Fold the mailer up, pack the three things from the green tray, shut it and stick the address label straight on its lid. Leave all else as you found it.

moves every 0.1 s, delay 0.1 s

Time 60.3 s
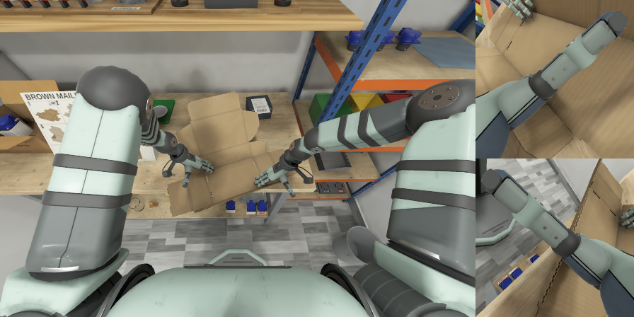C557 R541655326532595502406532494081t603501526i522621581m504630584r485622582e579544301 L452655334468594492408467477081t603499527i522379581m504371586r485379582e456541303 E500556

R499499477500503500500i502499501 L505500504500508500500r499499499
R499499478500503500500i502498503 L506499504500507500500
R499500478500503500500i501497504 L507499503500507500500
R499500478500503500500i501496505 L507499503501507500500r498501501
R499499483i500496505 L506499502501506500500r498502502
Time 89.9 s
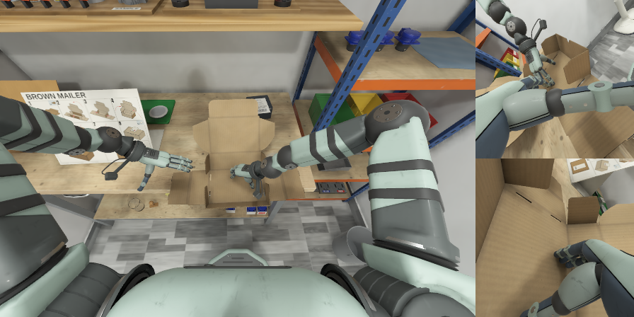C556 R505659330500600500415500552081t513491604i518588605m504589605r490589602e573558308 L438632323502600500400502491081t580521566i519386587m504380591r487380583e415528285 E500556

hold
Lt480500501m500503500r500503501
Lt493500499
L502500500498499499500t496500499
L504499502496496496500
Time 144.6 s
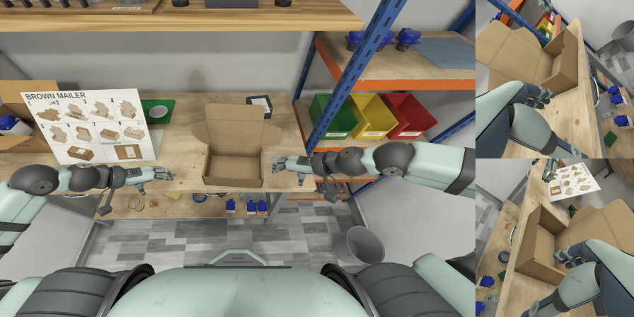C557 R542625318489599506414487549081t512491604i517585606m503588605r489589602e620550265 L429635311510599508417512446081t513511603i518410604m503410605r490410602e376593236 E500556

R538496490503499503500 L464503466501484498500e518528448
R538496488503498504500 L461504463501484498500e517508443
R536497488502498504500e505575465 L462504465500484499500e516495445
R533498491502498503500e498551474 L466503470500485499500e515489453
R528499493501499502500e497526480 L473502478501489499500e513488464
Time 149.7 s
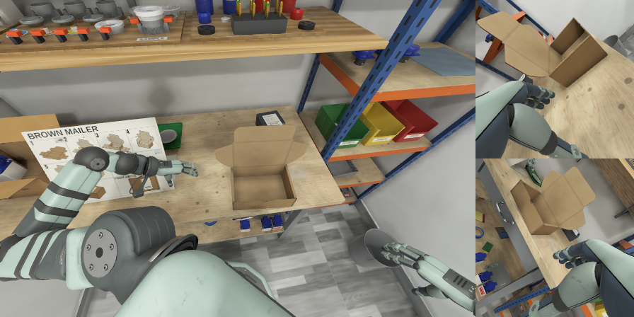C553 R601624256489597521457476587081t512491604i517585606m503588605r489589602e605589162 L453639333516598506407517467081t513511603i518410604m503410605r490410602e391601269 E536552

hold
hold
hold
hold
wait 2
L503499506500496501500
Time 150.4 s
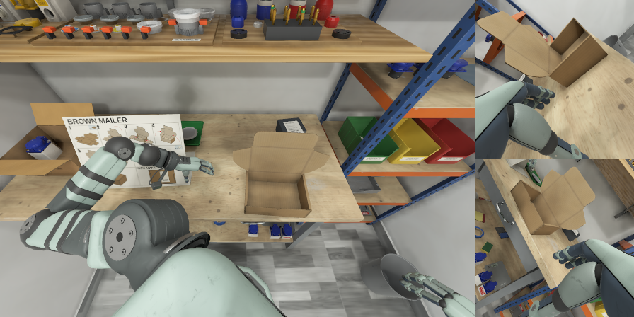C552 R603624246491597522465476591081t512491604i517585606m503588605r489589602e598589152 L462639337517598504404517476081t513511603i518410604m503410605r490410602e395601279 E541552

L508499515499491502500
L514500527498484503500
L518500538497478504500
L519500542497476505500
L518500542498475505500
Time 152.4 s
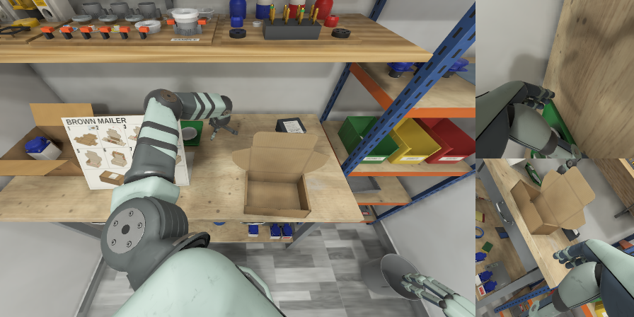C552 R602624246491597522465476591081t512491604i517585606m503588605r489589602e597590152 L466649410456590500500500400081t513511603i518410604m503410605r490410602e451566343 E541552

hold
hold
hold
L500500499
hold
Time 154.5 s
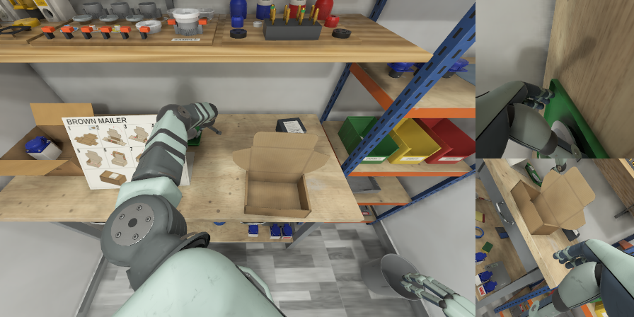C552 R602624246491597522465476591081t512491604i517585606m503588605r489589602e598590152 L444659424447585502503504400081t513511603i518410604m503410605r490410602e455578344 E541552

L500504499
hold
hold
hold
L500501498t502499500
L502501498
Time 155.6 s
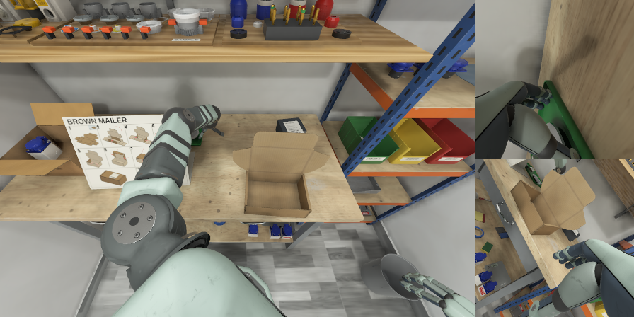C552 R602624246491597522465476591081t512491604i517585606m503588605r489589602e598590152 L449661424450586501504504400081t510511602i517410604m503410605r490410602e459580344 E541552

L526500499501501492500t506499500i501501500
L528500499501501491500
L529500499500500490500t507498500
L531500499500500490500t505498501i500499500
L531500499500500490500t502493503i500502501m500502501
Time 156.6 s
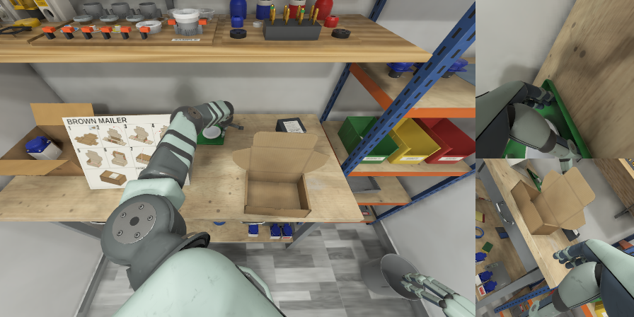C552 R602624246491597522465476591081t512491604i517585606m503588605r489589602e598590152 L479661425480598501505502400072t509500606i517418606m503414606r490410602e464579345 E541552

L530502499501500491500t504505499i500496499
L529502498500501492500t504505499i501495499m500498500
L526501498500500492500t504505499
L524500499501500493500m500499500
L519500499501500495500t503504500i500499500m500499500
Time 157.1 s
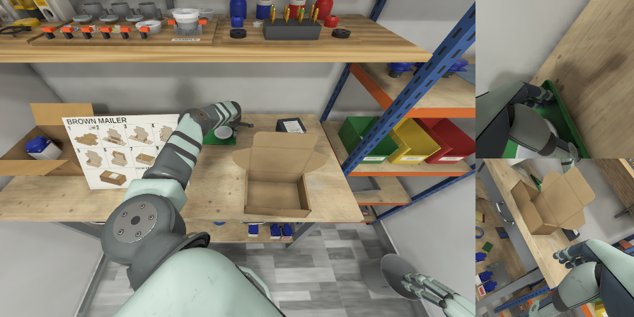C552 R602624246491597522465476591081t512491604i517585606m503588605r489589602e598590152 L495661424497600501505501400079t510504604i518413605m503412606r490410602e469581344 E541552

L513500498500500497500i500499500
L508500498500500498500t502503500i500499500
L504500499
L501500499500500499500i500499500m500499500
Lt502502500
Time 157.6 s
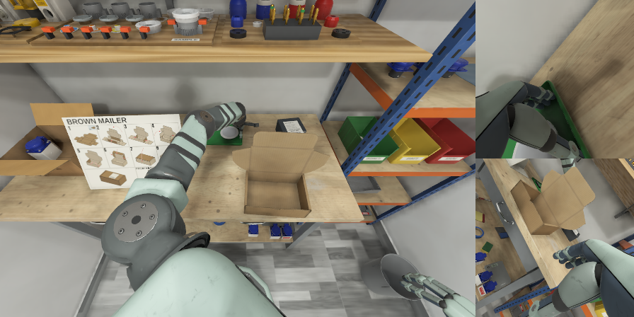C552 R602624246491597522465476591081t512491604i517585606m503588605r489589602e598590152 L502661424502600502505502400081t511508604i518413605m503412606r490410602e472582344 E541552

hold
L500500499
L503500499i500499500
L507500499
L512500499
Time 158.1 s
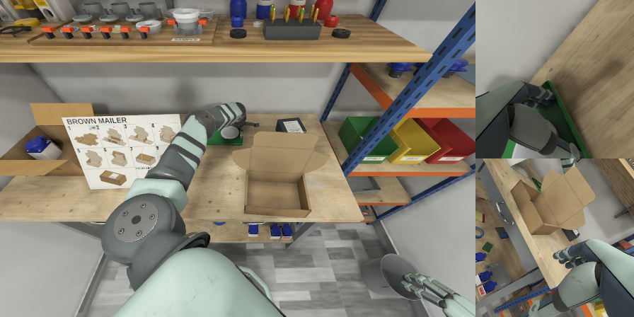C552 R602624246491597522465476591081t512491604i517585606m503588605r489589602e598590152 L503661424502600502505502400081t511508604i517412605m503411605r490410602e472582344 E541552

L514499498
L510494498
L502487498
L492480496500500500500t501501500
L483477493500501501500i501500500m500501500r500502500
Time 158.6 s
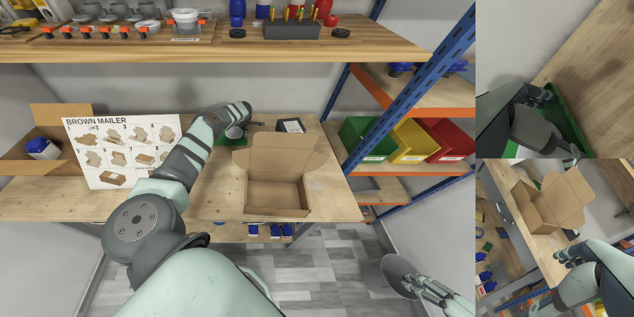C552 R602624246491597522465476591081t512491604i517585606m503588605r489589602e597590152 L508659424502600502505502400081t512509604i517412605m503411606r490410602e476581343 E541552

L471481488499501503500t500501500i500498500m500499500r499500500
L461487483499502504500
L457490480499502504500r500499500
L459491480499502504500e456490495
L468493485499502504500e467497494
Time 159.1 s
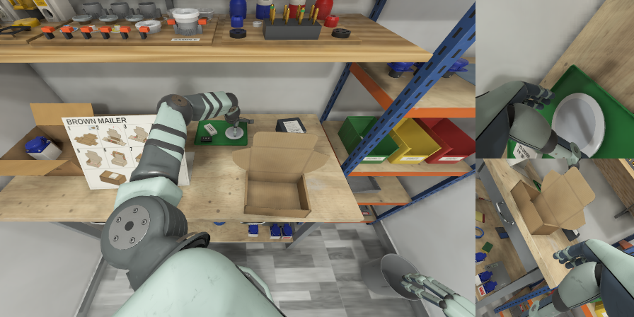C552 R602624246491597522465476591081t512491604i517585606m503588605r489589602e597590152 L492650417497600501503501400081t513510603i517411604m503410606r489410602e455569344 E541552

L479496490e480499496
L490498495499501501500
hold
hold
hold
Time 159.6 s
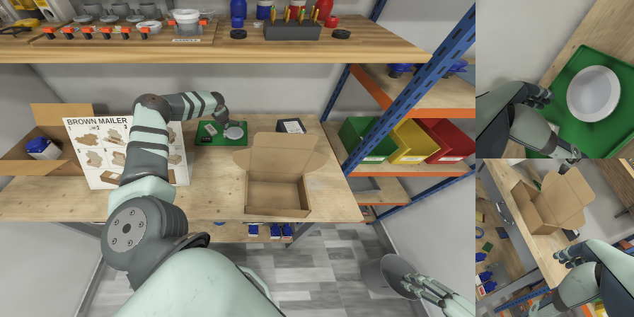C552 R602624246491597522465476591081t512491604i517585606m503588605r489589602e598590152 L482648412493600500500500400081t513510603i517411604m503410606r490410602e444568342 E541552

hold
hold
L499498499
L498498499
hold
hold
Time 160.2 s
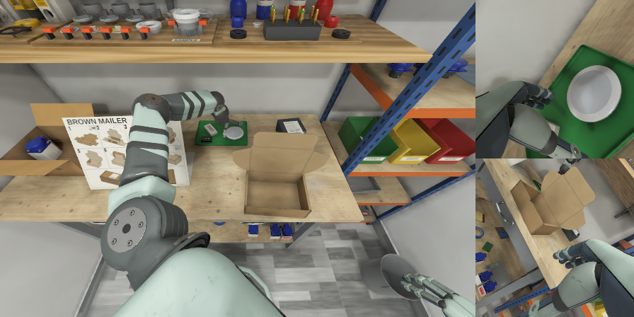C552 R602624246491597522465476591081t512491604i517585606m503588605r489589602e598590152 L482648412493600500500500400081t513510603i517411604m503410606r490410602e444568341 E541552

hold
L500499499
Le508491501
L500500499e513484501
Le514484501
L500499498e513485500
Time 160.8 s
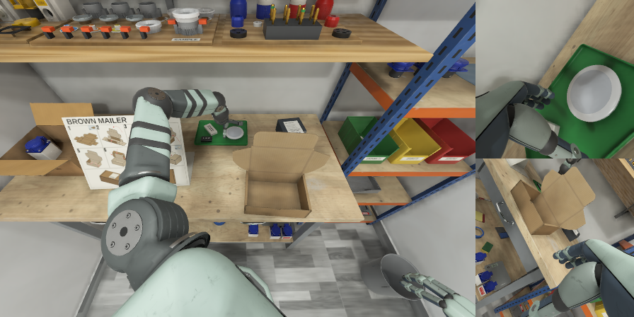C552 R602624246491597522465476591081t512491604i517585606m503588605r489589602e598590152 L482647413493600500500500400081t513510603i517411604m503410606r490410602e446564341 E541552

Le514486500
L499500498e517486500
Le518486499
Le519487499
Le521488499
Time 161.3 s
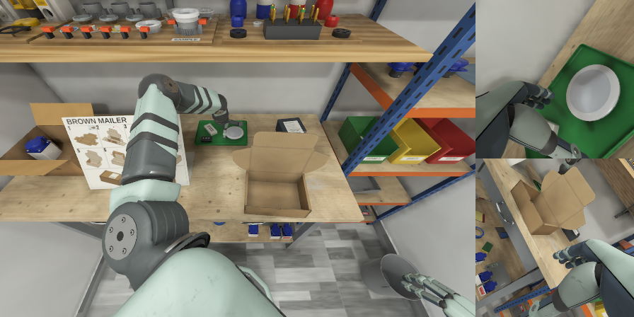C552 R602624246491597522465476591081t512491604i517585606m503588605r489589602e598590152 L482647412493600500500500400081t513510603i517411604m503410606r490410602e454556341 E541552

L499499499e522489498
Le523492498
Le520494498
L499499499
hold
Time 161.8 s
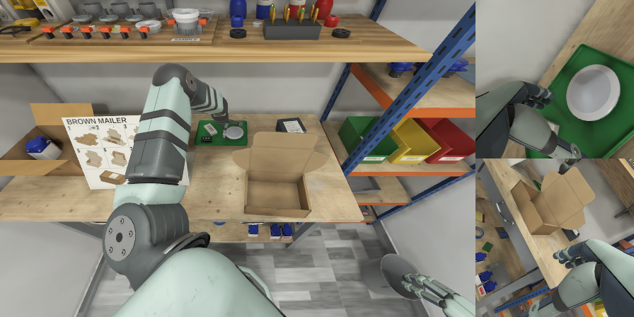C552 R602624246491597522465476591081t512491604i517585606m503588605r489589602e597590152 L482647413493600500500500400081t513510603i517411604m503410606r490410602e464550340 E541552

hold
hold
hold
L496500499499500501500t500497501i500502501m500504500r500504500
L491501498t500494501i500505501m500507499r500507500
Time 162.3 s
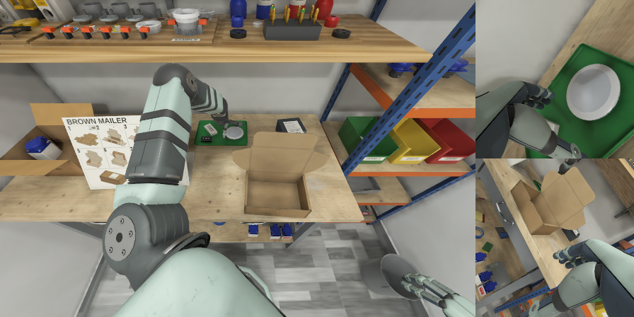C552 R602624246491597522465476591081t512491604i517585606m503588605r489589602e598590152 L481647412493600500500500400081t513510603i517411604m503410606r490410602e465550340 E541552

L485501497500499502500t500491501i500508501m500510500r500510500
L479502497501499504500t500490501i500510501m500510500r500510500
L477502497500500504500t500490500i500510500m500511500r500510500
L477502497500500504500t500490500i500510500m500511500r500510500
L477502496500499504500t500490500i500510500m500505500r500504500
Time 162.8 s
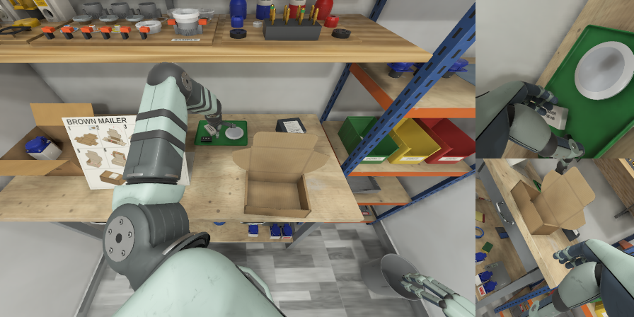C552 R602624246491597522465476591081t512491604i517585606m503588605r489589602e598590152 L472649411487599500501500400059t513497605i517424605m503426605r490425602e462549340 E541552

L476503496500499504500t500496500i500505500m500505500r500504500
L477503497500500503500t500497500i500504500r500504500
L478502497500500503500m500501500
L483501497500499503500t500491499i500506500m500503500
L489501498t500499500i500501500m500501500
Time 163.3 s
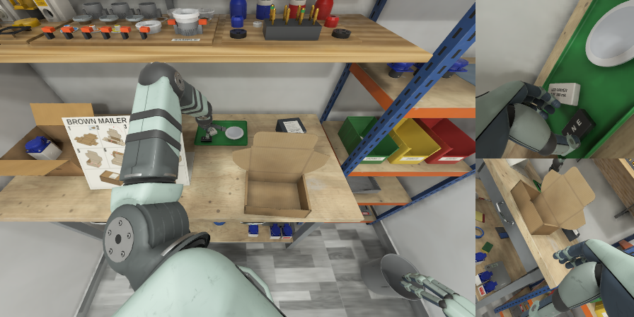C552 R602624246491597522465476591081t512491604i517585606m503588605r489589602e598590152 L459650410480598499502500400045t513489605i517433605m503432605r490432602e458549339 E541552

L495500499500500501500
hold
hold
hold
L500502499
L499505499
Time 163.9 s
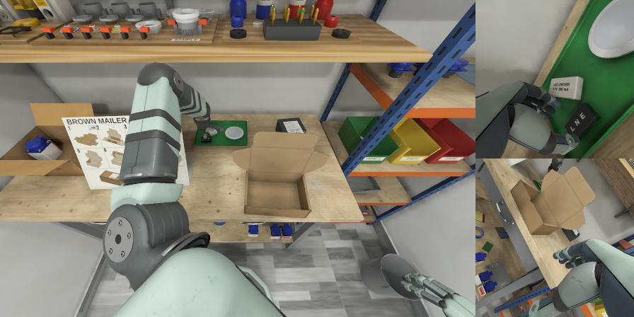C552 R602624246491597522465476591081t512491604i517585606m503588605r489589602e598590152 L457650410479598499502500400043t513488605i517433605m503433605r490432602e457549340 E541552

L499509500
L499513501
L500515501
L499515501
L499511500
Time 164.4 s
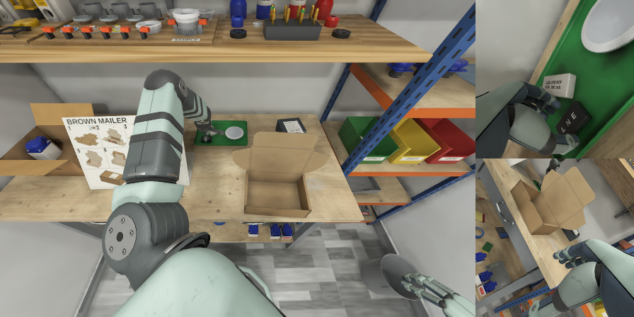C552 R602624246491597522465476591081t512491604i517585606m503588605r489589602e598590152 L457656410479598499502499400043t513488605i517433605m503433605r490432602e458554341 E541552

L500506499
L499502499
L499501499
Li501499500
hold
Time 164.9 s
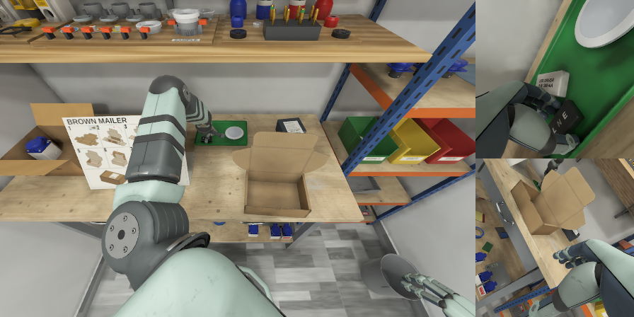C552 R602624246491597522465476591081t512491604i517585606m503588605r489589602e598590152 L457660411479598500502500400043t513488605i517434605m503433605r490432602e459557342 E541552

Lt500498500i501501500m500502500r500502500
Lt500495500i500505500m500505500r500505500
Lm500505500r500505500
Lt500495500i500505500m500505500r500505500
Lt500495500i500505500m500505500r500506500
Lt500495500m500505500r500506500
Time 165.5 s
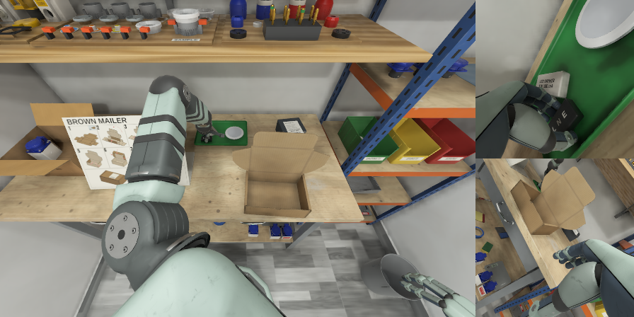C552 R602624246491597522465476591081t512491604i517585606m503588605r489589602e598590152 L457660411479598500502500400033t513483605i517437605m503439605r490438603e459557342 E541552

Lt500499500i500505500m500503500r500506500
Li500505500m500499500r500501499
Li500505500
Li501506500m500499500
Lt500494498i500503499m500503499
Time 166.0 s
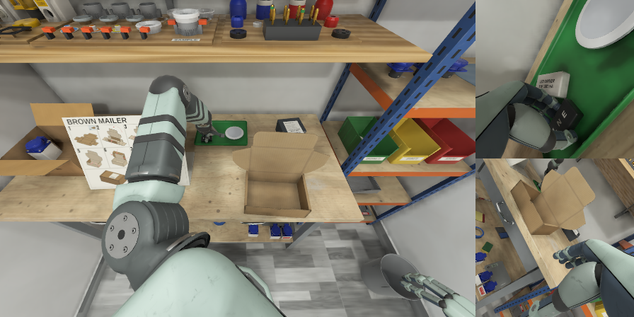C552 R602624246491597522465476591081t512491604i517585606m503588605r489589602e598590152 L457660411479598500502500400031t513483605i517441606m503440606r490442602e459557342 E541552

Lt500485497i500507498m500505499r500501500
Lt501479494i500510497m500507498r500502500
Lt501479494i500512497
Lr500503499
Li500513497
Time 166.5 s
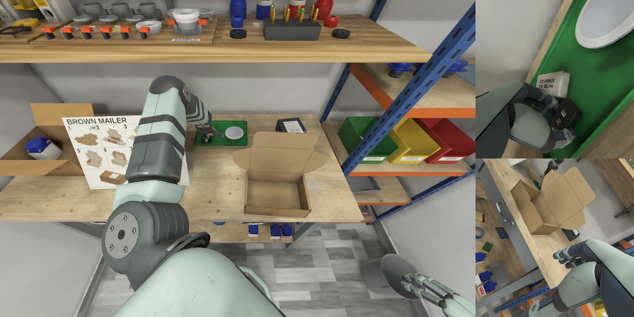C552 R602624246491597522465476591081t512491604i517585606m503588605r489589602e598590152 L457660411479598500502500400027t513480604i517441605m503441605r490442602e459557342 E541552

Lm501507498
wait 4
L499496498
L500489497
L503479495500501500500t500483496i499511497m500506498r500502500
L507473489500503499500t500486497i499509498m500505499r500501500
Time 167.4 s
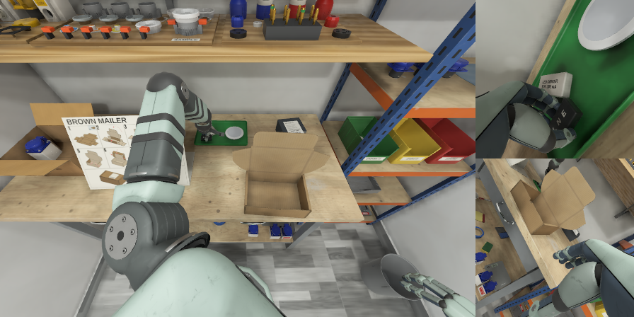C552 R602624246491597522465476591081t512491604i517585606m503588605r489589602e598590152 L458657410479598499502500400027t513481604i518441605m504441605r490442602e459555341 E541552

L514474478500508498500
L521478469500512497500r500502500
L523482463500515495500
L522485460499518494500
L514487459497521493500t500484496m500505498
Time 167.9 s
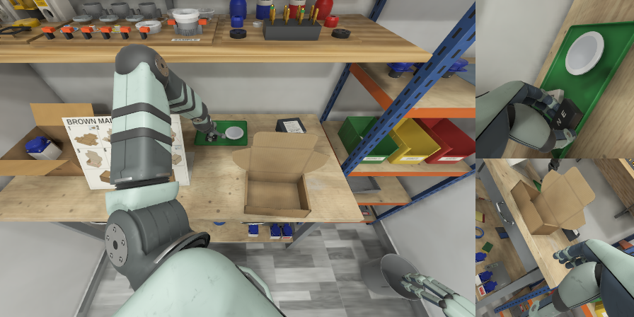C552 R602624246491597522465476591081t512491604i517585606m503588605r489589602e597590152 L468645396485599503481500402027t513481605i517441605m503442606r489443602e453540335 E541552

L507489459497524492500t501482495i500510497r500503499
L502491459497526492500t501480495i500511497m500506498
L500492459497526493500t501479494i500512497e482490485
L499493461498527496500e502488491
L498495463499527499500e515489497
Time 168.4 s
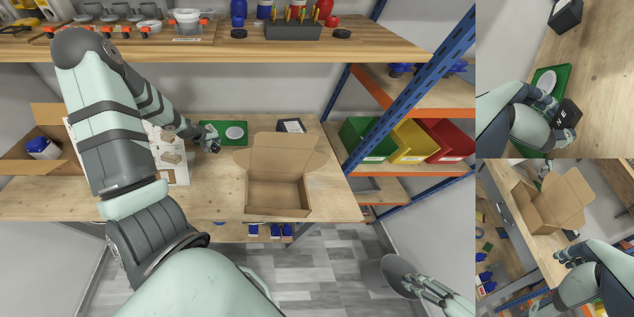C552 R602624246491597522465476591081t512491604i517585606m503588605r489589602e598590152 L472639373499600501438500421027t514481605i517441605m503442605r489443602e440531325 E541552

L497497464500527500500e519493501
L496497464500527499500e510496500
L497496464500527499500
L501497463500528500500
L510498462500528500500t500486497i500509498m500504499r501501500
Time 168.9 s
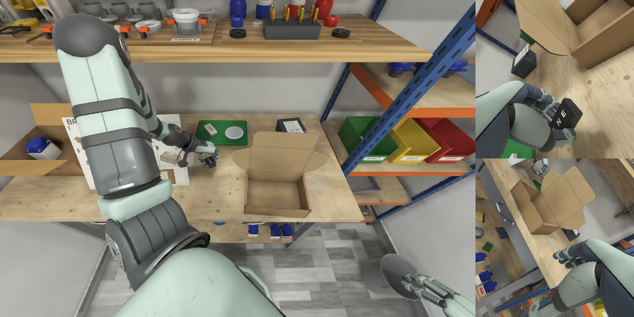C552 R602624246491597522465476591081t512491604i517585606m503588605r489589602e598589152 L471638353500600500407500463027t514481605i517441605m503442605r489443602e445527323 E541552

L519499462500527500500
L525500463501526500500m500505498
L528500465501524500500
L535498472502516500500
L542497479503507500500
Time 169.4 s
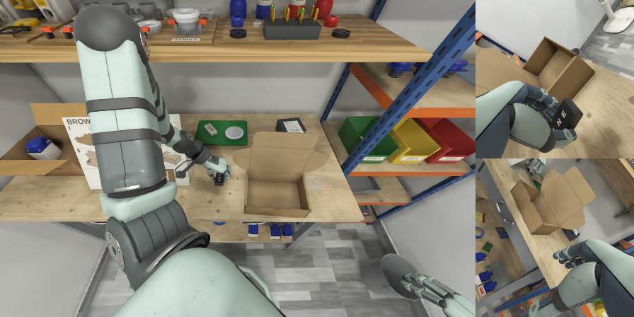C552 R602624246491597522465476591081t512491604i517585606m503588605r489589602e598589152 L484638334500600501401500510027t513481605i518442605m503442605r490443602e453524324 E541552

L548497485504501499500
L552496490505497499500
L553496493505495499500t500484496
L552497496505494499500t500482495i500510497m501505498r500502499
L551498501505494500500t500480494i499511497e540499488
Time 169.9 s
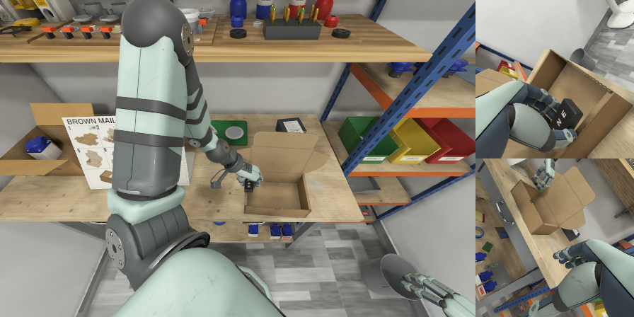C552 R602624246491597522465476591081t512491604i517585606m503588605r489589602e598589152 L512636328500599510400499509027t513481605i518442605m503442605r490443602e472522321 E541552

L550498506505494500500t500479494m501506498e539500485
L548498508505494499500
L545498508504494499500
L535498506503496499500t500486497i500508498m500504499r500501500
L522499504503497499500
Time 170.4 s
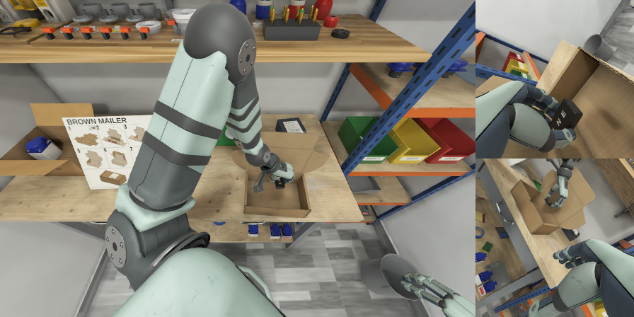C552 R602624246491597522465476591081t512491604i517585606m503588605r489589602e597590152 L540635332499598519400500498027t513481605i517442605m504442605r490443601e494522312 E541552

L510499502
hold
hold
hold
hold
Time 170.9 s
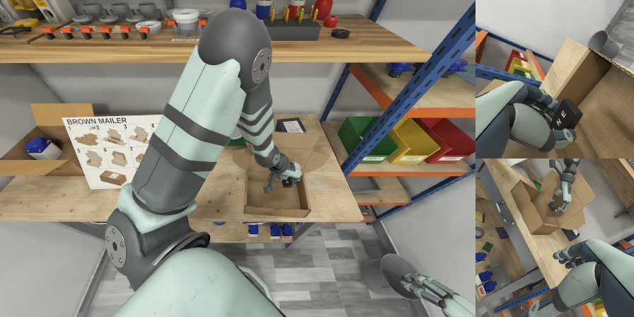C552 R602624246491597522465476591081t512491604i517585606m503588605r489589602e597590152 L544635333499598521400500496027t513481605i517441605m503441605r490443602e499523309 E541552

hold
L498500501
hold
hold
hold
